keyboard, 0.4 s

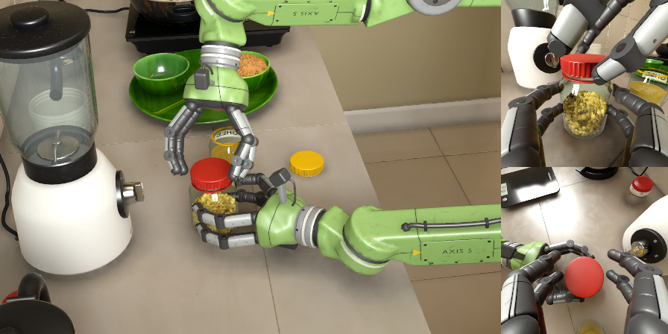R -85 669 925, -14 80 -58, -97 0 23, 69, tips 18 -43 147, 18 43 147, -18 43 147, -18 -43 147. L -79 741 934, -87 10 49, 49 0 87, 65, tips 18 42 146, 18 -39 146, -18 -39 146, -18 41 147. Camera 786, -2 58 81, 100 3 0

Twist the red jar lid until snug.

R> e1 x28 thumb 0 16 0 index 0 -15 0 middle 0 -14 0 ring 0 15 0 L> x15
